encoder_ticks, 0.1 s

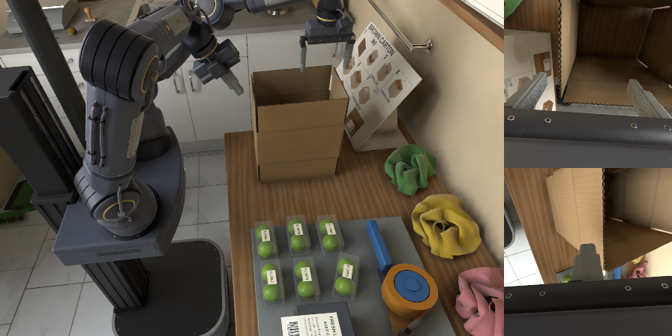R joints -28 26 41 102 -55 75 -4, 370 57 1170, 50 -1 -86, 86 -1 50, 0. L joints -14 54 16 29 -32 105 -73, 614 118 1183, 0 -1 -100, -100 1 0, 110. Torso joints 563. Base. Camera 351 -725 1657, 4 71 -71, 99 -10 -5
1733,2342,2517,3209,1421,2899,2000,0,1892,2658,2235,2374,1682,3246,1216,110,563,0,0,2048

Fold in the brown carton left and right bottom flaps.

1744,2364,2500,3214,1397,2871,2005,0,1913,2628,2239,2479,1691,3180,1245,110,563,0,0,2048
